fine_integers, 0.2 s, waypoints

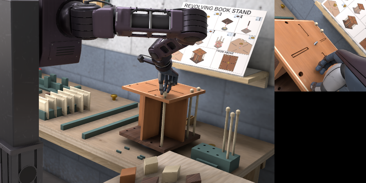R 485 -115 270, 0 0 -100, 95 31 0, 25, tips 12 20 104, 20 58 105, 5 58 105, -8 34 55, -18 33 50. Base. Camera -661 -1161 696, 67 70 -27, 73 -68 6
48511,-11498,26997,18458,25379,4,2550,1235,1992,10438,1956,5777,10496,526,5825,10537,-792,3427,5505,-1824,3256,5017,0,0,0

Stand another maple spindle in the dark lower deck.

48590,-11602,26949,18457,25379,2,2534,1244,2002,10440,1952,5771,10498,524,5818,10540,-791,3427,5512,-1813,3257,5028,1,-22,0
